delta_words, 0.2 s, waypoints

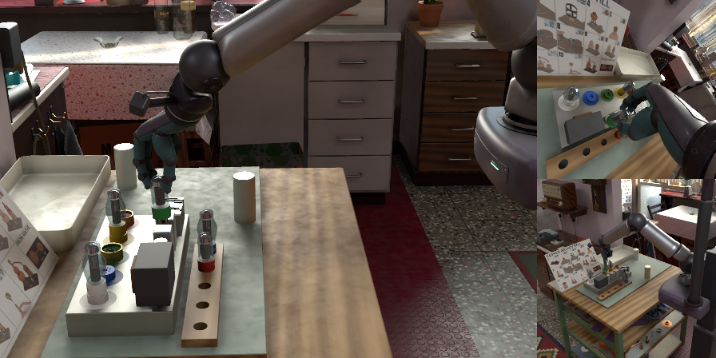R -183 466 1102, 1 100 0, -72 0 70, 20, tips 15 29 124, 24 64 126, 6 64 125, -10 43 56, -22 42 51. Base. Camera 703, 0 39 92, 100 1 0

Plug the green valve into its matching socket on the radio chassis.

R left 18 up 2 away 12 ccw 12 close 15t503523492i498487496m500490496r500500501l500500500 B500500500
